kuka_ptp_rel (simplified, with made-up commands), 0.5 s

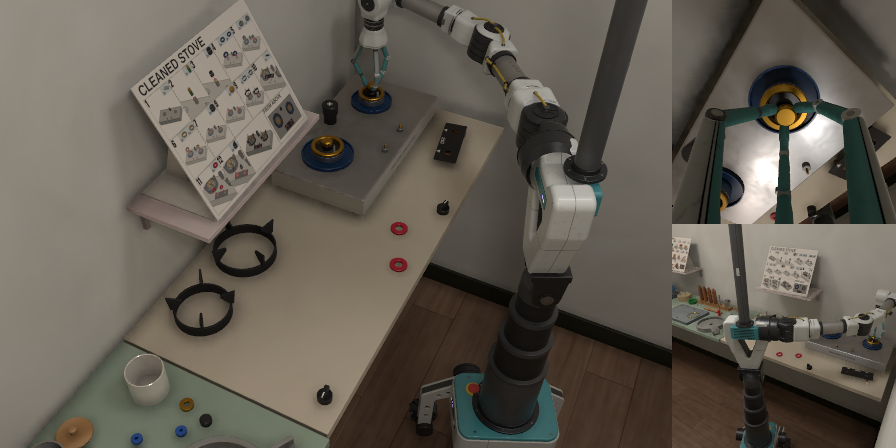R joints 91 82 -80 48 -97 97 -17, 421 -760 137, 0 0 -100, -96 30 0, 26, tips 0 -17 199, 19 11 199, -17 10 199. Torso joints 378. Base. Camera 458 1172 1434, 3 -71 -70, -100 -4 0

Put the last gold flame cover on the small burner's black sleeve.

PTP_REL {A1 -1.50, A2 -0.31, A3 -0.22, A4 -0.90, A5 1.30, A6 -1.19, A7 -0.44}
GRIP(11.3)
